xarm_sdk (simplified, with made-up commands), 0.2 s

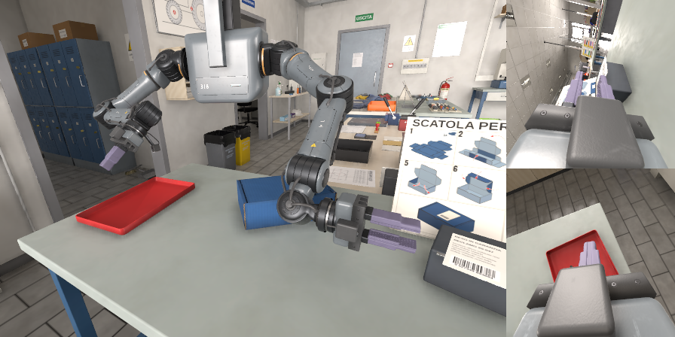R 493 -230 149, 70 -33 -64, -42 -91 0, 0. L 640 550 114, 29 96 0, 0 0 -100, 30. Base. Camera 1046 390 377, -90 -26 -35, -26 97 -4
right.set_servo_cartesian([493.2, -229.7, 149.2, 179.9, -50.2, -24.9])
right.set_gripper_position(0)
left.set_servo_cartesian([640.2, 550.5, 114.2, -89.8, 0.3, -16.7])
left.set_gripper_position(271)
base.move(0.0, 0.0, 0.0)

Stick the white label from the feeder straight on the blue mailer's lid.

right.set_servo_cartesian([493.3, -229.7, 149.0, 179.9, -50.2, -24.9])
left.set_servo_cartesian([645.3, 566.7, 80.2, -90.0, 0.3, -16.8])
base.move(-0.1, 0.0, 0.0)
